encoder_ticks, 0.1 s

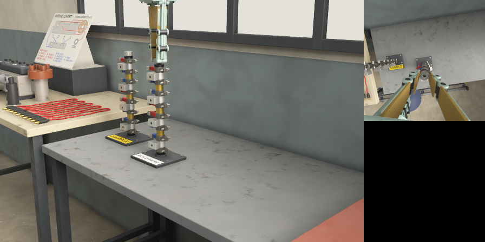R joints 35 30 108 0 42 163, 616 -404 1069, 0 0 -100, -30 -95 0, 32. Torso joints 162. Camera -299 -1497 1227, 66 71 -26, 73 -68 -1
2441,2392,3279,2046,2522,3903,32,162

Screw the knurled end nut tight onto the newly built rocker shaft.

2440,2392,3278,2047,2522,3933,23,162
